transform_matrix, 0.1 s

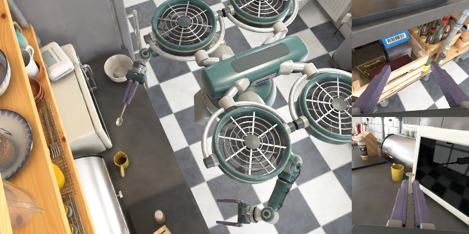R 418 -208 1058, 66 72 -20, 73 -68 0, 9. L 218 369 865, 66 -44 -61, -46 -88 13, 80. Camera 469 435 2260, -17 -37 -91, -92 40 1
right matrix: 0.140 0.734 0.665 0.418 0.149 -0.679 0.719 -0.208 0.979 -0.001 -0.204 1.058; gripper: 0.009
left matrix: 0.593 -0.465 0.658 0.218 -0.200 -0.876 -0.439 0.369 0.780 0.129 -0.612 0.865; gripper: 0.080

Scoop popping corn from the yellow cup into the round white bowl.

right matrix: 0.191 0.774 0.604 0.441 0.242 -0.633 0.735 -0.162 0.951 0.005 -0.308 1.069; gripper: 0.000
left matrix: 0.593 -0.465 0.657 0.218 -0.200 -0.876 -0.440 0.369 0.780 0.129 -0.612 0.865
